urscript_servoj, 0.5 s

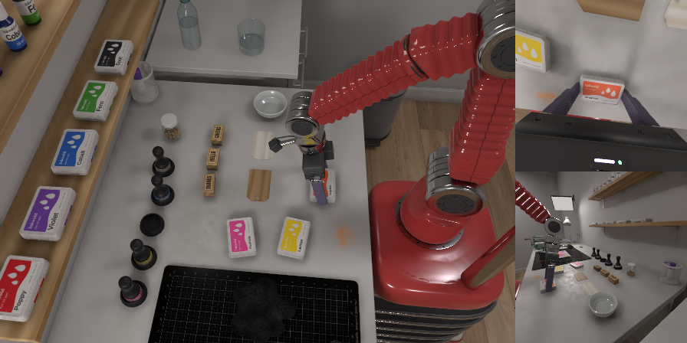R joints 10 3 135 -3 56 -8, 302 -60 18, -26 1 -97, 0 -100 -1, 98. Camera 413 553 975, 6 -55 -83, -100 -9 -1
servoj([0.1723, 0.0480, 2.3640, -0.0463, 0.9852, -0.1419])
rq_move(60)

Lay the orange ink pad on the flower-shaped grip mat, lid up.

servoj([0.1571, -0.0609, 2.2906, -0.0377, 1.1679, -0.1380])
rq_move(79)
